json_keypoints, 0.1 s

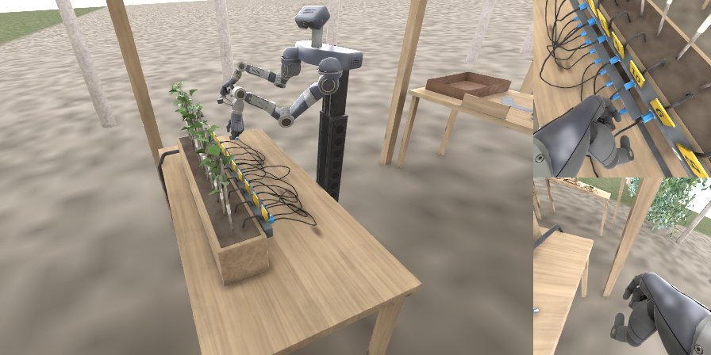R 422 -544 221, 10 28 -96, 94 -35 0, 16, tips 17 25 106, 17 69 107, 7 44 74, -10 40 66, -21 39 60. L 595 33 194, 29 -50 -81, -7 -86 51, 16, tips 17 -25 107, 17 -69 108, 6 -44 74, -10 -41 65, -22 -39 59. Base. Camera 946 1468 854, -31 -78 -55, -92 39 -5
{"right": {"points": [410.0, -577.1, 335.3, 405.4, -537.6, 220.6, 439.1, -550.1, 220.6], "thumb": [17.1, 25.4, 106.1], "index": [17.2, 68.7, 107.2], "middle": [6.6, 43.9, 74.2], "ring": [-10.1, 39.9, 66.0], "little": [-21.5, 38.7, 59.7]}, "left": {"points": [560.4, 93.5, 291.5, 593.5, 17.5, 202.9, 596.1, 48.4, 184.6], "thumb": [17.3, -25.3, 106.7], "index": [17.3, -68.8, 107.8], "middle": [6.1, -43.9, 73.6], "ring": [-9.7, -40.9, 65.3], "little": [-21.6, -38.6, 59.3]}, "base": [0.0, 0.0, 0.000]}

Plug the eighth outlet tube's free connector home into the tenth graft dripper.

{"right": {"points": [411.7, -577.2, 334.7, 406.7, -537.7, 220.1, 440.4, -550.2, 220.0], "thumb": [17.0, 25.2, 106.0], "index": [17.0, 69.4, 107.8], "middle": [6.6, 44.0, 74.2], "ring": [-10.2, 39.8, 66.0], "little": [-21.2, 38.7, 59.6]}, "left": {"points": [543.4, 77.6, 300.9, 569.7, 1.4, 210.3, 577.4, 32.3, 193.6], "thumb": [17.2, -25.4, 106.6], "index": [17.3, -68.9, 107.9], "middle": [6.0, -43.8, 74.1], "ring": [-9.7, -40.4, 65.8], "little": [-21.4, -38.5, 59.1]}}
